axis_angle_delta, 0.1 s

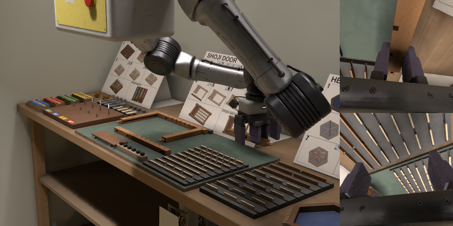R 304 -221 153, 0 0 -100, -96 26 0, 94. L 494 -48 67, 0 0 -100, 100 2 0, 23. Base. Camera -652 -1125 581, 57 78 -27, 80 -59 -1

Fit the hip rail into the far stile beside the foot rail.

right position: 0.0 0.0 0.0
left position: -0.6 4.1 1.2; rotation: 0.00 0.00 1.00 7.5; gripper: 0.0
base: 0.0 0.0 0.0
